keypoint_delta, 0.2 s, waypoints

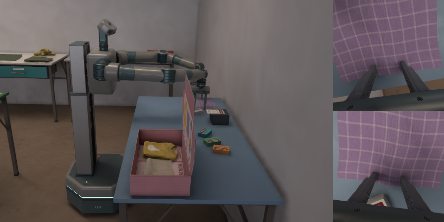R 270 739 2106, 0 100 0, 100 0 -5, 64. L 274 739 2345, 0 100 0, -100 0 4, 64. Base. Camera 752, 1 34 94, 100 -3 0

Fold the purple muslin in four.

R500504500504499498495500500 L500504500505500500496500500 B500501500
